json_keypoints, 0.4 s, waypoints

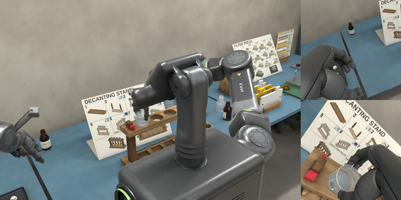R 591 -238 258, 2 -1 -100, 100 -1 2, 49, tips 16 13 124, 23 78 125, 6 77 125, -10 43 56, -22 42 51. L 443 232 347, 0 -42 -91, -100 1 0, 40, tips 15 -19 125, 24 -74 125, 7 -74 125, -10 -40 66, -21 -39 60. Base. Camera -397 347 910, 75 -48 -45, -56 -83 -4
{"right": {"points": [589.1, -237.4, 378.0, 556.6, -237.7, 257.4, 625.9, -238.6, 258.7], "thumb": [16.0, 13.2, 124.3], "index": [23.4, 77.7, 125.5], "middle": [6.1, 77.3, 125.1], "ring": [-9.9, 42.8, 55.9], "little": [-21.9, 42.1, 51.0]}, "left": {"points": [443.5, 282.3, 455.7, 413.0, 232.1, 346.9, 473.0, 231.4, 346.9], "thumb": [14.9, -19.2, 124.7], "index": [23.7, -74.3, 125.3], "middle": [6.5, -74.1, 125.3], "ring": [-9.7, -40.2, 65.9], "little": [-21.0, -38.8, 59.7]}, "base": [0.0, 0.0, 0.000]}

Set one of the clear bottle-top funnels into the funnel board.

{"right": {"points": [589.5, -237.8, 376.3, 555.9, -238.0, 255.7, 627.6, -238.9, 257.0], "thumb": [16.0, 11.8, 124.3], "index": [23.6, 79.1, 125.3], "middle": [6.1, 78.8, 125.2], "ring": [-10.0, 43.0, 55.7], "little": [-21.5, 42.1, 51.1]}, "left": {"points": [443.2, 282.4, 455.3, 412.6, 232.2, 346.4, 472.9, 231.5, 346.5], "thumb": [14.8, -19.3, 124.7], "index": [23.7, -73.6, 125.3], "middle": [6.5, -74.1, 125.2], "ring": [-9.8, -40.4, 65.4], "little": [-20.8, -38.8, 59.8]}, "base": [-0.1, 0.0, 0.000]}
